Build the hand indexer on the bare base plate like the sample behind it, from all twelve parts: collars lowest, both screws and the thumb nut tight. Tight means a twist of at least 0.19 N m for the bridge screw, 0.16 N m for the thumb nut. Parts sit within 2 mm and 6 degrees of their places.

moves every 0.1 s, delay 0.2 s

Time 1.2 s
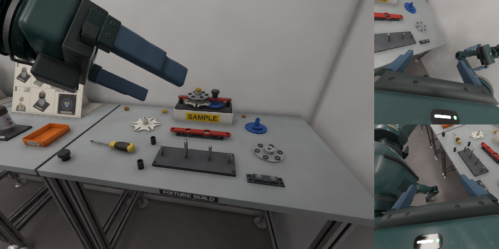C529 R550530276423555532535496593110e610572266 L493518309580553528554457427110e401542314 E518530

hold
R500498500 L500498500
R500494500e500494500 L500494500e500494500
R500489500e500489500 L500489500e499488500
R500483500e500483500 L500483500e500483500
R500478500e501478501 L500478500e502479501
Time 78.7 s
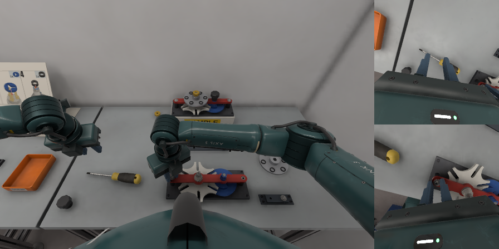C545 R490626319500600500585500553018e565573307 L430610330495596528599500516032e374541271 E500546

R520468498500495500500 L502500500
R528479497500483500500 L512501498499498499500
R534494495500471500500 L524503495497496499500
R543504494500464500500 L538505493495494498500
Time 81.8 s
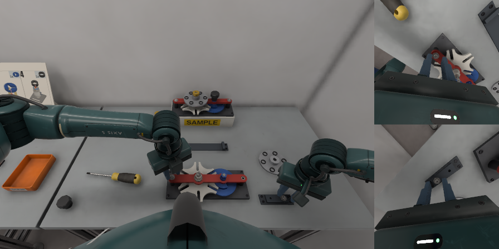C545 R579634306499600500411500545023e632551261 L491625317500600500587500549019e417556309 E500546

R500505500 L500505500
L500503500
hold
hold
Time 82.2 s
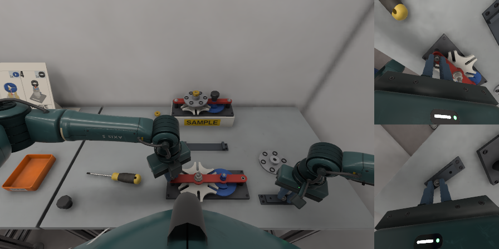C545 R579637306499600500411499545016e632552261 L491627317500600500587500549015e417558309 E500546

R501501499499500499484 L500500500500500500485
hold
hold
R501502499500500500500
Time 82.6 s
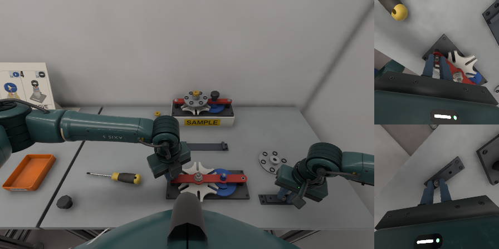C545 R579637306499600500411499545015e632552262 L491627317500600500587500549012e417558309 E500546

hold
hold
R500500500500500500500
hold
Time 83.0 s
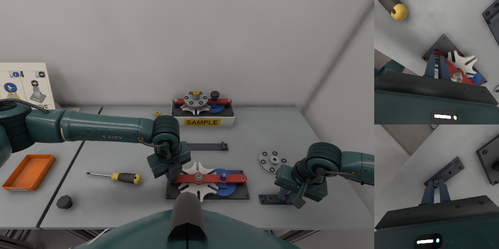C545 R579637306499600500411499545013e632552262 L491627317500600500587500549009e417558309 E500546

hold
hold
R500500500500500500519
hold
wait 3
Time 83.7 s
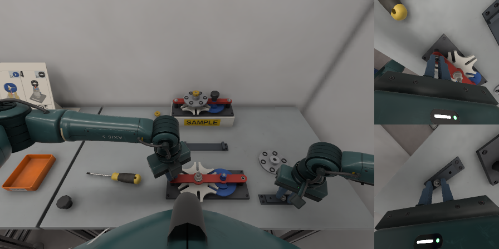C545 R579637306499600500411499545026e632552262 L491627317500600500587500549009e417558309 E500546

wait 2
R500496500
R501492499
R501489500
R501489500
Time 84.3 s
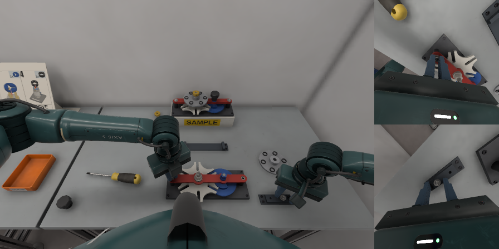C545 R579636306499600500411499545032e632551261 L491627317500600500587500549009e417558309 E500546

R500492500
hold
R500499500
hold
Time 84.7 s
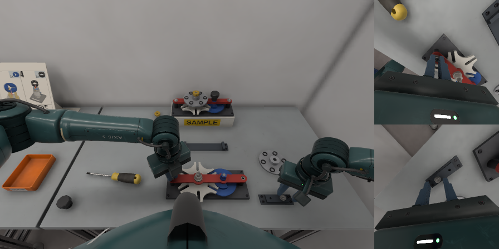C545 R579632306499600500411499545032e633550260 L491627317500600500587500549009e417558309 E500546

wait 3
R499506501500500499483
R498512502
R498512501
R499508500
R500506500
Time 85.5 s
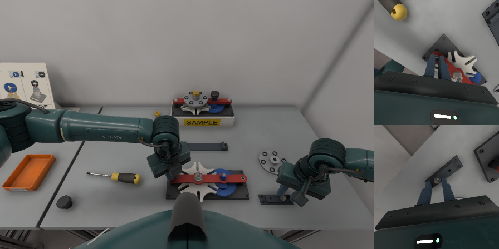C545 R579635307500600500411500545021e632551261 L491627317500600500587500549009e417558309 E500546

R500505500
R499504500
hold
R500502500500500500485
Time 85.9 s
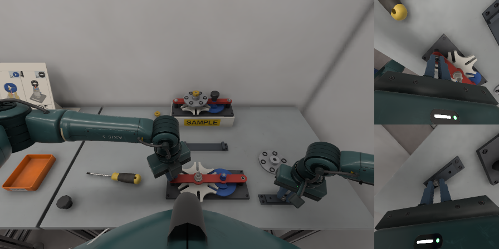C545 R579637307500600500411500545015e632552262 L491627317500600500587500549009e417558309 E500546

hold
hold
hold
hold
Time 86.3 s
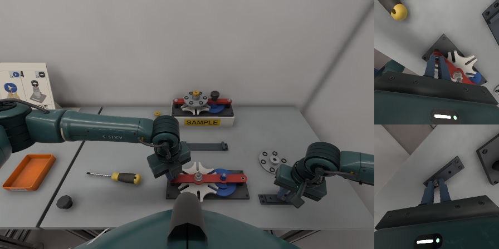C545 R579637307500600500411500545014e632552262 L491627317500600500587500549009e417558309 E500546

hold
R500500500
hold
hold
hold
R500500500500500500519
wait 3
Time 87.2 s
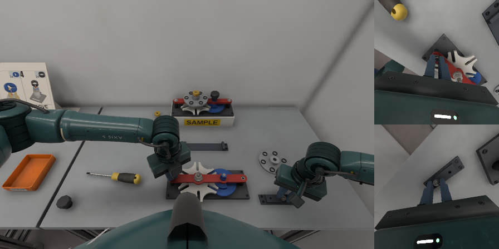C545 R579637307500600500411500545022e632552262 L491627317500600500587500549009e417558309 E500546

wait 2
R500498500
R500495500
R500491500
R500489500
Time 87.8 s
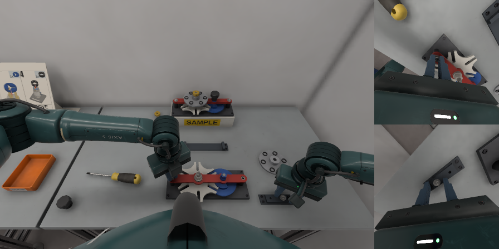C545 R579637307500600500411500545033e632552262 L491627317500600500587500549009e417558309 E500546

R500491500
R499494500
hold
hold
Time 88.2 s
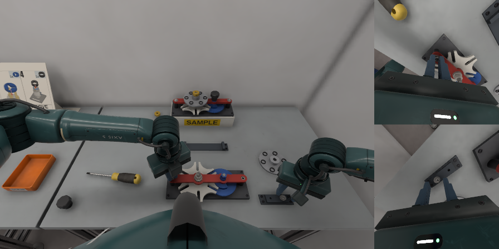C545 R579633307500600500411500545033e632551261 L491627317500600500587500549009e417558309 E500546

hold
hold
R500500500
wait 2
R501506500500500500483
R501511500
R500512500
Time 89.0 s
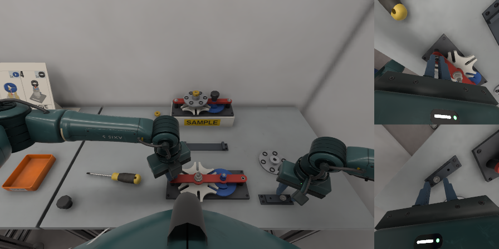C545 R579633307500600500411500545031e632550261 L491627317500600500587500549009e417558309 E500546

R500509500
R501506500
R500504499
R500503499
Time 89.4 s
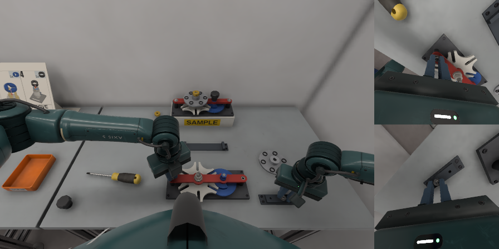C545 R579637307500600500411500545016e632552262 L491627317500600500587500549009e417558309 E500546

hold
R500503499499500500484
hold
hold
hold
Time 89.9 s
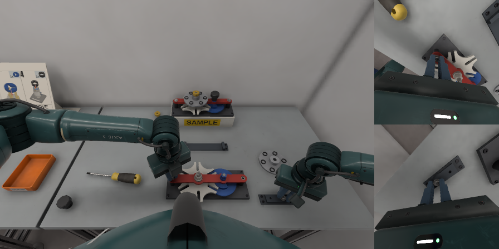C545 R579637307500600500411500545015e632552262 L491627317500600500587500549009e417558309 E500546

hold
hold
R500500500500500500500
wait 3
R500500500500500500519
hold
hold
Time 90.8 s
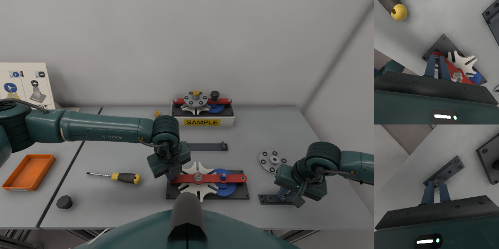C545 R579637307500600500411500545014e632552262 L491627317500600500587500549009e417558309 E500546

hold
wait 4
R500499500
R500495500
R500491499
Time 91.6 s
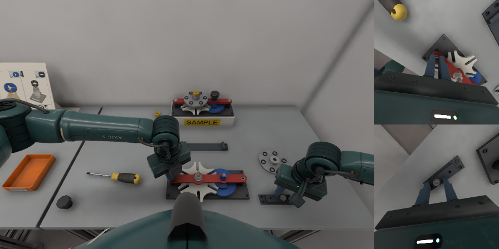C545 R579637307499600500411500545033e632552262 L491627317500600500587500549009e417558309 E500546

R500490499
R500491500
R500494501
hold
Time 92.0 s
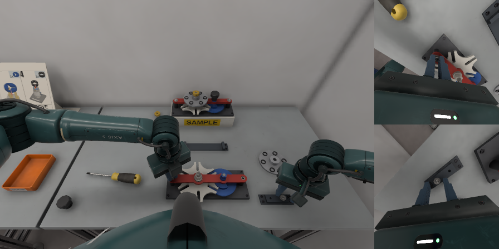C545 R579634307500600500411500545033e632551261 L491627317500600500587500549009e417558309 E500546

hold
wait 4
R500505499500500500483
R499511499
R499511499
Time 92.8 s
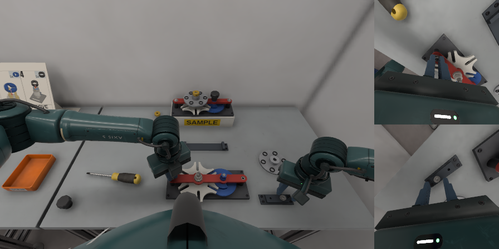C545 R579633307499600500411499545033e632551260 L491627317500600500587500549009e417558309 E500546

R500508500
R501506500
R500505500
hold
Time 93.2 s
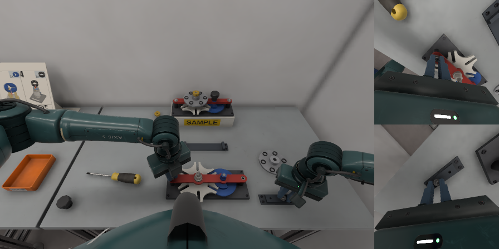C545 R579637307499600500411499545016e632552261 L491627317500600500587500549009e417558309 E500546

hold
R500503500499500500484
hold
hold
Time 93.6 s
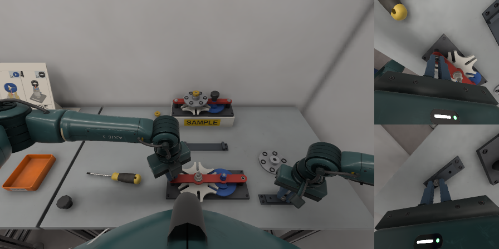C545 R579637307499600500411499545015e632552261 L491627317500600500587500549009e417558309 E500546

hold
hold
hold
R500500500
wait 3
R500500500500500500519
hold
hold
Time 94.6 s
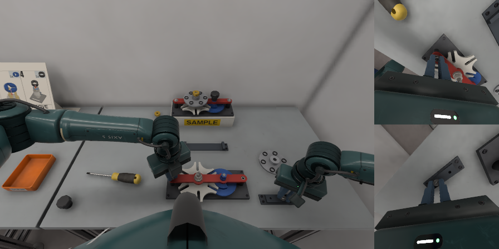C545 R579637307499600500411500545014e632552262 L491627317500600500587500549009e417558309 E500546

hold
hold
hold
hold
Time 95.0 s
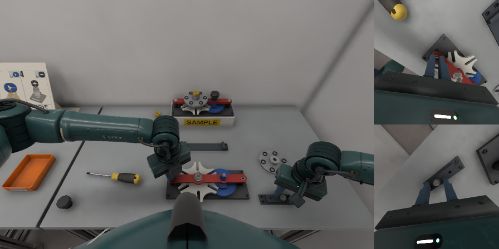C545 R579637307499600499411500545033e632552262 L491627317500600500587500549009e417558309 E500546

hold
R500499500
R500495500
R500491500
R500490500
R500491500
R500494500
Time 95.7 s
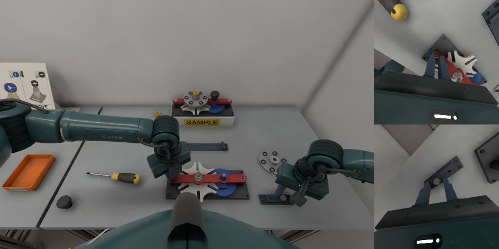C545 R579635307499600500411500545033e632552261 L491627317500600500587500549009e417558309 E500546

hold
hold
R500500500
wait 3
R499505500500500499483
R499510500
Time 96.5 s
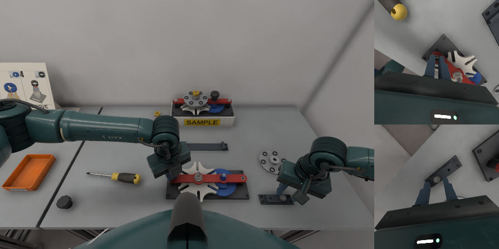C545 R579633307499600500411500545033e632551260 L491627317500600500587500549009e417558309 E500546

R499511500500500500500
R500508500
R500506500
R499504500
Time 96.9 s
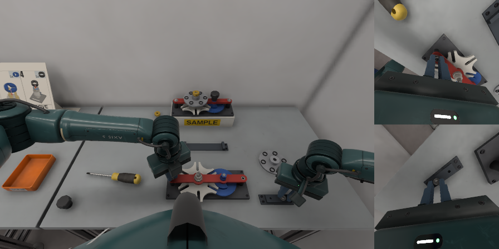C545 R579636307500600499411500545016e632552262 L491627317500600500587500549009e417558309 E500546

R499503500
hold
R499503500500500500484
hold
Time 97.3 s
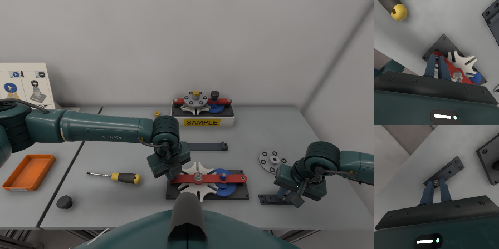C545 R579637307500600500411500545016e632553262 L491627317500600500587500549009e417558309 E500546

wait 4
R500500500500500500500
hold
hold
hold
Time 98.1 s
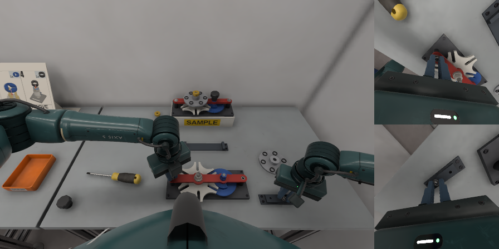C545 R579637307501600499411501545014e631553262 L491627317500600500587500549009e417558309 E500546

R500500500500500500519
hold
hold
hold
hold
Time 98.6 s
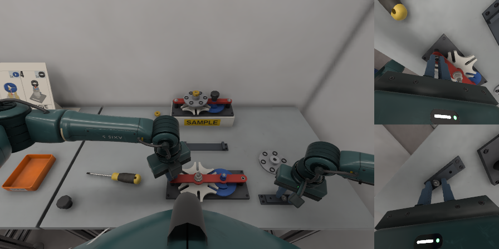C545 R579637307501600499411501545029e631553262 L491627317500600500587500549009e417558309 E500546

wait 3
R499499500
R498495501500500501500
R498491501
R499489500
R500491500
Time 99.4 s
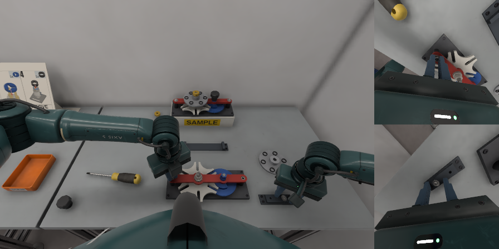C545 R579636307500600499411501545033e632552262 L491627317500600500587500549009e417558309 E500546

R500494500
R500497500
hold
hold
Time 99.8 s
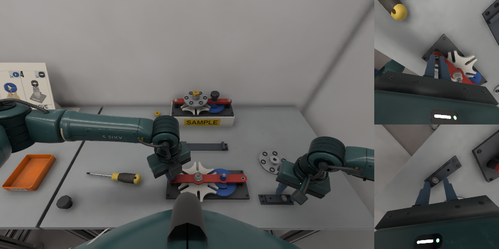C545 R578633307500600499411500545033e632551261 L491627317500600500587500549009e417558309 E500546

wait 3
R502505500501500500483
R503510499
R503510499500500500500
R501508499
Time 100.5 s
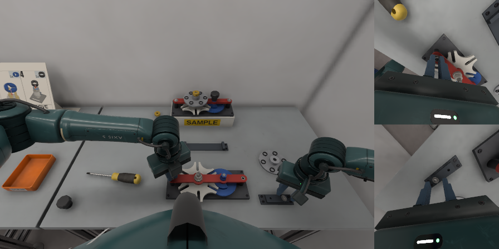C545 R579634307500600500411500545025e632551261 L491627317500600500587500549009e417558309 E500546

R500506500
R500505500
hold
R501502499
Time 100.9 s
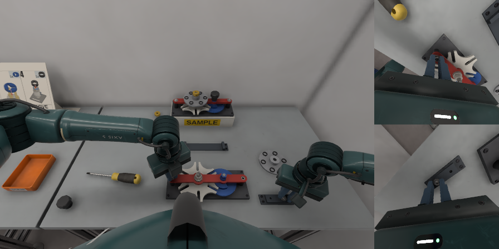C545 R579637307500600500411500545016e632552261 L491627317500600500587500549009e417558309 E500546

R501502499500500500484
hold
hold
hold
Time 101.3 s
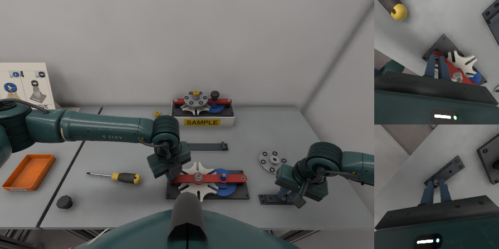C545 R579637307499600500411499545014e632552261 L491627317500600500587500549009e417558309 E500546

hold
hold
R500500500500500500500
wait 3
R500500500500500500519
hold
hold
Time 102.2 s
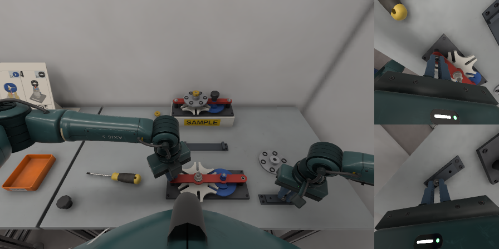C545 R579637307499600501411499545013e632552261 L491627317500600500587500549009e417558309 E500546

hold
hold
R500500500
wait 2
R500498500
R501494499499500499500
R501490499
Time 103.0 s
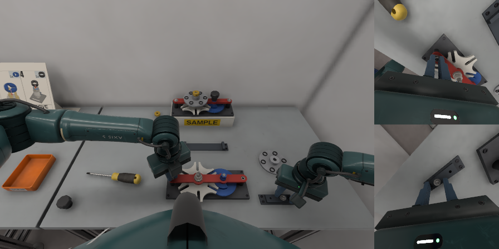C545 R579637307499600500411499545032e632552261 L491627317500600500587500549009e417558309 E500546

R501489499
R500491500
R500494500
hold
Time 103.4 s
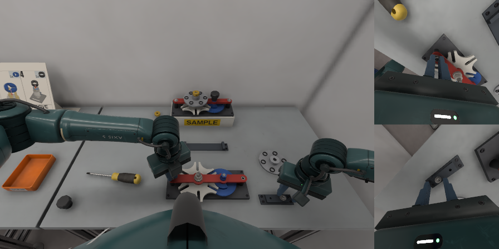C545 R579633306500600500411500545032e632551260 L491627317500600500587500549009e417558309 E500546

hold
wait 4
R500500500500508500500
R499500500500517500500
R499500500500526500500
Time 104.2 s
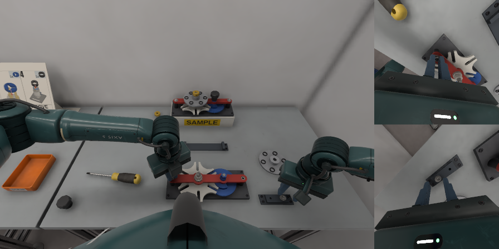C545 R580632306500600500411500545032e633551260 L491627317500600500587500549009e417558309 E500546

R499500500500532499500
R500500500500535499500
R499499500500536500500
R500500500500536500500
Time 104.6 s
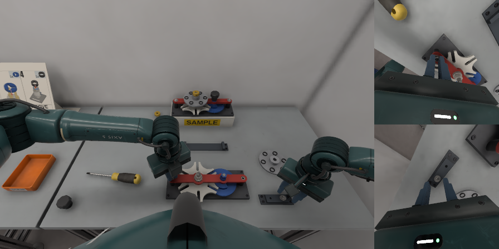C545 R579632306500600500431500572032e633551259 L491627317500600500587500549009e417558309 E500546

R500500500500536499500
R500500500500536499500
R499500500500536500500
R499500500500536500500
